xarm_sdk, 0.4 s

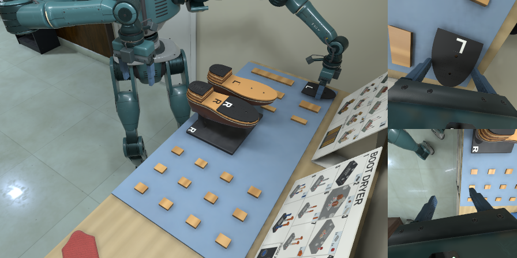R 425 -51 279, 0 0 -100, 56 83 0, 78. L 309 707 29, 0 0 -100, -74 67 0, 95. Base. Camera 1187 -39 786, -70 15 -70, 21 98 0
right.set_servo_cartesian([425.4, -50.7, 279.4, 179.9, 0.2, 145.7])
right.set_gripper_position(603)
left.set_servo_cartesian([308.8, 706.9, 29.4, 180.0, -0.3, -132.3])
left.set_gripper_position(738)
base.move(0.0, 0.0, 0.0)

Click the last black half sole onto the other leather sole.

left.set_servo_cartesian([311.8, 698.8, 69.1, 180.0, -0.3, -132.3])
left.set_gripper_position(652)
base.move(0.1, -0.1, 0.0)
